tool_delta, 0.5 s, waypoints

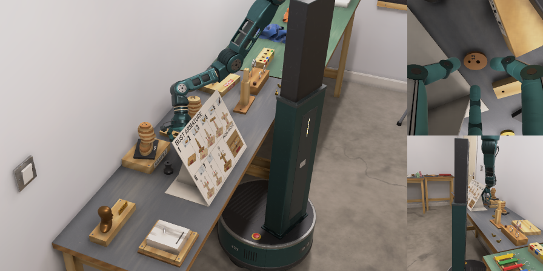R -87 1351 1810, 1 100 0, -11 0 99, 51, tips 0 -34 153, 29 17 152, -29 17 153. Base. Camera 1409, 0 58 81, 100 0 0

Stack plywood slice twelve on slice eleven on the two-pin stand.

R500500540501502500493t500503499i497498499m504498499 B500500500
